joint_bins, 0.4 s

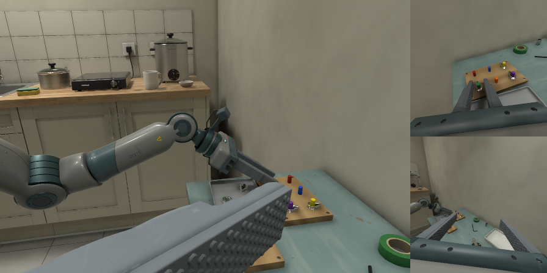R joints 31 22 -8 133 -130 74 7, 628 -113 1098, 72 66 -22, 66 -75 -6, 128. L joints 27 30 -1 85 -137 56 -16, 803 436 832, 82 -18 -54, -21 -98 0, 31. Torso joints 680. Camera 543 -151 1172, 15 93 -34, 99 -17 -2

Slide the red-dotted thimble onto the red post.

128 128 128 128 128 128 128 255 128 128 128 128 128 128 128 0 128
